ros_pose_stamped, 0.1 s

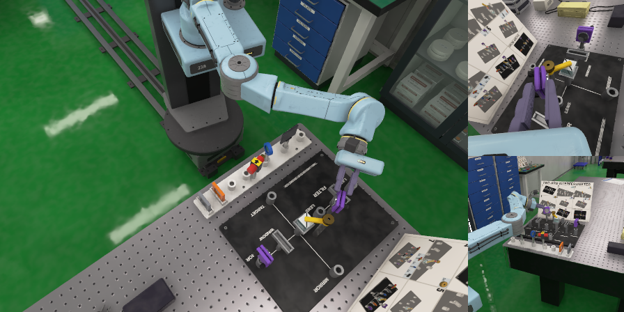R 830 73 166, 68 -63 -38, -68 -74 0, 17. Camera 1010 -309 860, -44 22 -87, 40 92 3
pose: {position: {x: 0.8301, y: 0.0725, z: 0.1663}, orientation: {x: 0.774, y: -0.300, z: 0.519, w: 0.204}}
gripper: {position: 0.0171}

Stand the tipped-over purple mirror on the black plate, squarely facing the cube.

pose: {position: {x: 0.8650, y: 0.0719, z: 0.1689}, orientation: {x: 0.798, y: -0.226, z: 0.537, w: 0.153}}
gripper: {position: 0.0000}
